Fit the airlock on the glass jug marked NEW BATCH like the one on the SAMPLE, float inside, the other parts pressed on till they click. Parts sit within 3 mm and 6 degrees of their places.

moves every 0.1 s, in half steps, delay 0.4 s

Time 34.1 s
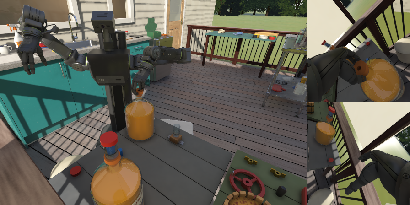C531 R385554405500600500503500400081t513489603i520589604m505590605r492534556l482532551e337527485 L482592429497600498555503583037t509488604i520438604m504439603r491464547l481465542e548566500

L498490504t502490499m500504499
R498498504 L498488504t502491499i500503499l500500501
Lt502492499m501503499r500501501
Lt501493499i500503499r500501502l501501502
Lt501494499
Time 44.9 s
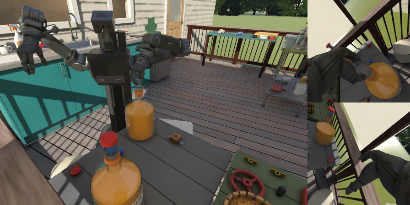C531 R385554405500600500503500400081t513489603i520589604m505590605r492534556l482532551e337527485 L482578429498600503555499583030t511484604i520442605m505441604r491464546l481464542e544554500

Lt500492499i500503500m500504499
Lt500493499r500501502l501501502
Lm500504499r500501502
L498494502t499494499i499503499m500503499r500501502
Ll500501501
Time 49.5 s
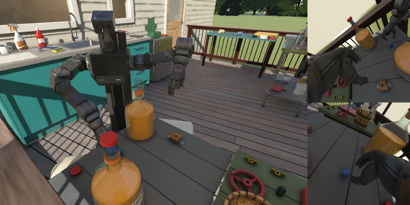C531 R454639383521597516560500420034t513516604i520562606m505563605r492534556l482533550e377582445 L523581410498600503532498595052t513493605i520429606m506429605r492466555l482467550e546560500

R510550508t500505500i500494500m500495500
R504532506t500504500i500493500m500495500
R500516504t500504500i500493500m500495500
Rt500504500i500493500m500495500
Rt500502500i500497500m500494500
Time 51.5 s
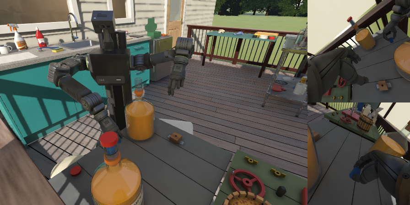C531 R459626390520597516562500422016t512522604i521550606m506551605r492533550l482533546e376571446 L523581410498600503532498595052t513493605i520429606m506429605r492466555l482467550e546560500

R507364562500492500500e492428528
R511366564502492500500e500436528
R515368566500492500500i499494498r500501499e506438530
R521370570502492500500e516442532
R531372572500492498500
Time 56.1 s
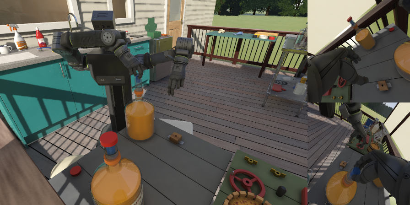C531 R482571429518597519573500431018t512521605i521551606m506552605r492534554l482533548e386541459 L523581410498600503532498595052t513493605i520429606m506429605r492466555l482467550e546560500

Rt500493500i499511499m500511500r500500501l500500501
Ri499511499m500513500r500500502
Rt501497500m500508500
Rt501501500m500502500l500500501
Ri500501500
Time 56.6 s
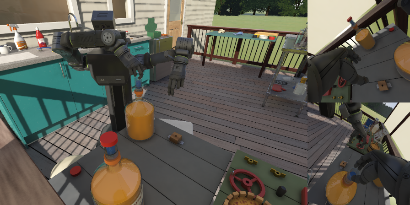C531 R482571429518597519573500431025t512518605i521554606m506555605r492534553l482533548e386541459 L523581410498600503532498595052t513493605i520429606m506429605r492466555l482467550e546560500

hold
Ri500499500m500499500
R498496502
R498492502
R498486504
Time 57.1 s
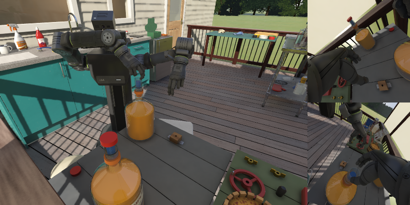C531 R482571429518597519573500431037t513515605i520564605m506564605r492534555l482533550e386541459 L523581410498600503532498595052t513493605i520429606m506429605r492466555l482467550e546560500

R498484504
Rr500500501
hold
hold
hold
R480494486500504502500t500495500i500505500m500505500
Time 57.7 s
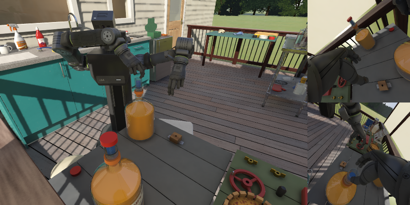C531 R482569429518597519572500431036t513515605i520564605m505564605r492534555l482533550e386541460 L523581410498600503532498595052t513493605i520429606m506429605r492466555l482467550e546560500

R460492468498508502500t500490500i500510500m500510500
R435498445498514504500
R415510427496518506500
R407530419496520508500
R405548417496520508500
R409568421496522508500
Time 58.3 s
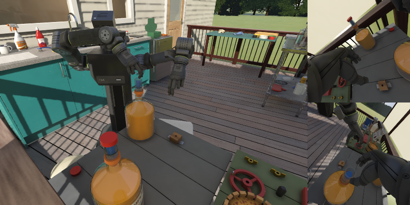C531 R478568424518597518570500428052t513507605i520572606m506572605r492534556l482533550e383541459 L523581411498600503532498595052t513493605i520429606m506429605r492466555l482467550e546560500

R411578423496522508500
R415588427496522508500
R419594431496522508500
R423598433496524508500
R425600435496524510500
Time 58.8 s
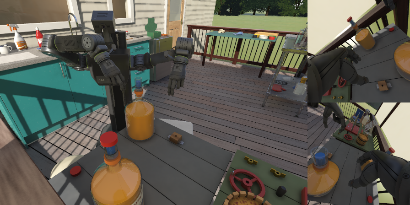C531 R459579407515598513559502419056t513505605i520573606m506574605r492534556l482533550e372545456 L523581410498600503532498595052t513493605i520429606m506429605r492466555l482467550e546560500

R427602437496522510500
R427604439496522508500
R429606439496522508500
R429606439494522508500e496540484
R429606437494522508500
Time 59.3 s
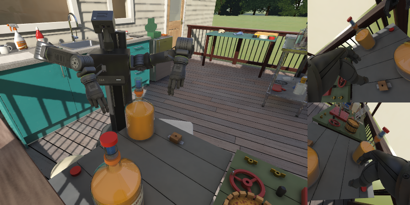C531 R443599393511599508545503411056t513505605i520573606m506574605r492534556l482533550e365552452 L523581410498600503532498595052t513493605i520429606m506429605r492466555l482467550e546560500

R427604437494524508500
R427602437496524508500
R425600435496522508500
R427596435496522508500e506582482
R427590437494520508500e506584484
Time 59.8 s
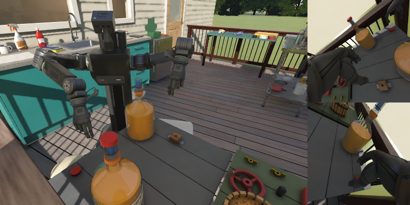C531 R429621379506600504530502405056t513505605i520573606m506574605r492534556l482533550e363561449 L523581410498600503532498595052t513493605i520429606m506429605r492466555l482467550e546560500

R437574447496518508500e506580490
R448554457496514506500e508564494
R468530474e508540498
R484514488
R494504498498502500500
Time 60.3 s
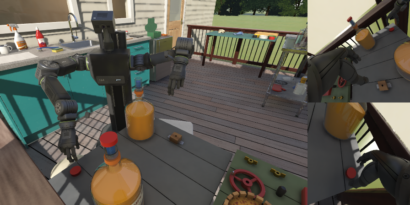C531 R414640366501600502516501401056t513505605i520574606m506574605r492534556l482533550e364575446 L523581410498600503532498595052t513493605i520429606m506429605r492466555l482467550e546560500

hold
hold
hold
R508510498
R518524496
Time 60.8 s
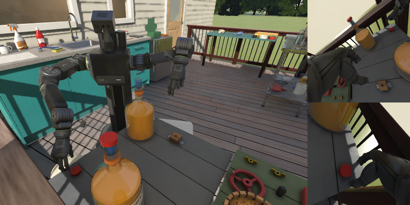C531 R411644363500600500512500401056t513505605i520573606m506574605r492534556l482533550e365580445 L523581410498600503532498595052t513493605i520429606m506429605r492466555l482467550e546560500

R522542494
R520550494t500501500i500498500m500497500 L498498502
R514552496t500503500i500496500m500495500
R508546500i500496500m500495500
R502530502t500503500i500496500m500495500
Rt500503500i500495500m500495500
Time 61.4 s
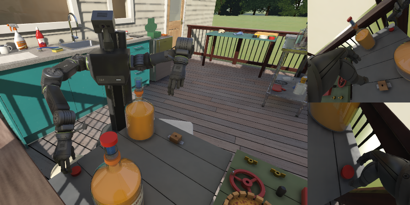C531 R413649362500600500512500401056t513505605i520573606m506574605r492534556l482533550e369585445 L523581410498600503532498595052t513493605i520429606m506429605r492466555l482467550e546560500

Rt500503500i500495500m500495500
R498500502t500503500i500495500m500495500
Rt500504500i500495500m500495500
Rt500499500i500494500m499500500
Ri500497500m500501500
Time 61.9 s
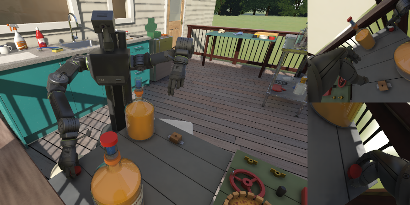C531 R415656361500600500512500401045t513509605i520567606m505566605r492534556l482533550e372589445 L523581410498600503532498595052t513493605i520429606m506429605r492466555l482467550e546560500

Rt500506499m500497499r500500499
R500486504t501514499i499496499m500494499r500500497l500500498
R500464506500498500500t501518498i499494499m500492498l501500498
R508434512500492500500t501513498m500494498
R520408524500486500500t501514498i499492498m500492498r500500498l501500498
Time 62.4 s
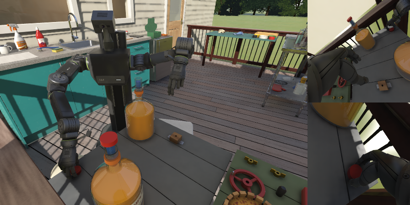C531 R415656361500600500512500401042t513509605i520562606m505563605r492534556l482533550e372589445 L523581410498600503532498595052t513493605i520429606m506429605r492466555l482467550e546560500

R534390538500480500500r500500498
R543382548500476500500r499500498l500500498
R549378555500474500500t500517498i499492499m500491498r499500498l500500498
R553380559502472500500r500500498
R555382561502472500500r500500498l500500498
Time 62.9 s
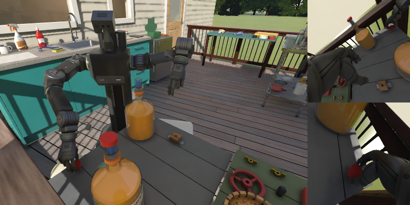C531 R418644364500600500518500402039t513511605i520562605m505562605r492534552l483533547e368580445 L523581410498600503532498595052t513493605i520429606m506429605r492466555l482467550e546560500

R557384561502472500500r500501498
R559384563500472500500
R561386565500474498500
R563388567500474498500
R563390569502474500500t502516497r500501499l500501499e524448518
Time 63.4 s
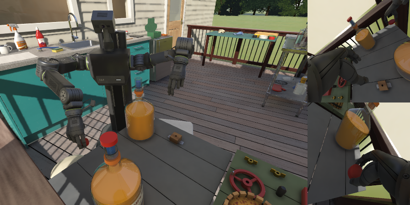C531 R429620375499600500536500407039t512511605i520561606m505562605r492534549l482533544e364566447 L523581410498600503532498595052t513493605i520429606m506429605r492466555l482467550e546560500

R565394571502472500500
R565396571502472500500
R569398573500472500500
R569402573500474498500
R573406577500474498500
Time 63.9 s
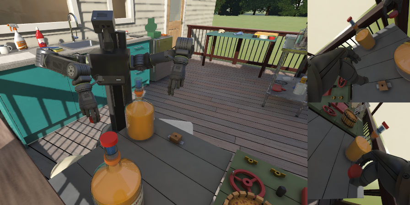C531 R442597388500600500553500415039t513511604i520561606m505562605r492535548l482534543e367555451 L523581410498600503532498595052t513493605i520429606m506429605r492466555l482467550e546560500

R575410579500474500500
R579416583500472500500
R581424587500472500500
R585438589502474498500
R585454591500474498500
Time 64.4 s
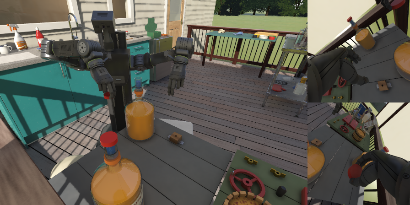C531 R459576404500600500569500428039t513511604i520561606m505562605r492536547l482534543e375547454 L523581410498600503532498595052t513493605i520429606m506429605r492466555l482467550e546560500

R577472583500478500500t500516498r500501499l500501500
R561488567500482500500
R542498546500488500500
R524502528
hold
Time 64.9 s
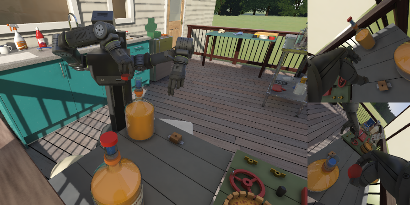C531 R476565421500600500581500441039t513511604i520561606m505562605r492536547l482535543e388542459 L523581411498600503532498595052t513493605i520429606m506429605r492466555l482467550e546560500

R502500508500498498500
hold
hold
hold
R508506514
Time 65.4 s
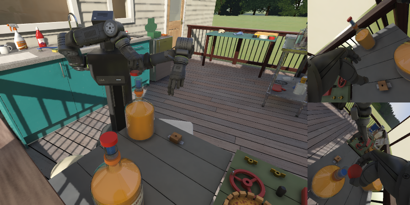C531 R480565426500600500583500445039t513510604i520561606m505562605r492536547l482535543e392542460 L523581410498600503532498595052t513493605i520429606m506429605r492466555l482467550e546560500

R518516524
R518528526e510500502
R512536518e504504498
R504538510
R498534504
R498522502
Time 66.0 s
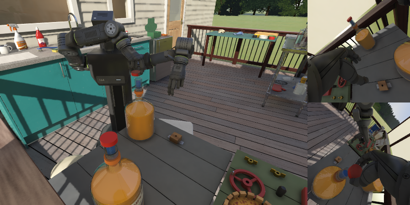C531 R482567428500600500583500445039t513510604i520561606m505562605r492536547l482535543e392542461 L523581410498600503532498595052t513493605i520429606m506429605r492466555l482467550e546560500

R498512504
hold
hold
R498500502
hold
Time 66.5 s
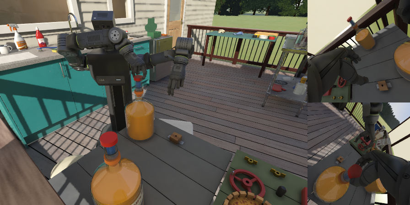C531 R483574429500600500583500445039t513510604i520561606m505562605r492536547l482535543e391543460 L523581410498600503532498595052t513493605i520429606m506429605r492466555l482467550e546560500

R498504502t502529493i499486496m499486495r500499501
R498514502t504543484i498479493m499479491l501500501
R498522502t505548480i497476491m499477489
R498528502t505548479m499476489r500501500
R498530500
R498528498502500502500i498476491m501477491l500500499
